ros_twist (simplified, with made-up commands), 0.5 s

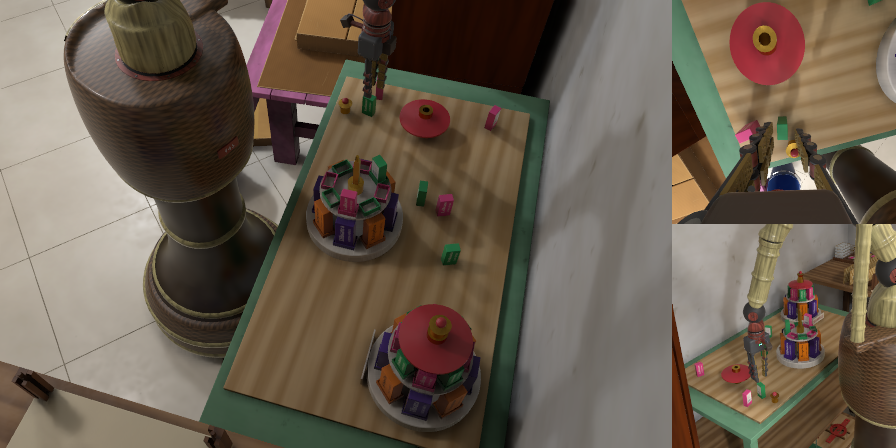R 290 421 880, 0 -1 -100, 18 -98 1, 34. Base. Camera 956 -513 1986, -35 42 -84, 76 65 0

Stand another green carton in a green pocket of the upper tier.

twist: {linear: {x: -0.005, y: 0.003, z: -0.011}, angular: {x: 0.00, y: 0.00, z: -0.02}}
gripper: {position: 0.034}
cmd_vel: {linear: {x: 0.000, y: 0.000}, angular: {z: 0.000}}
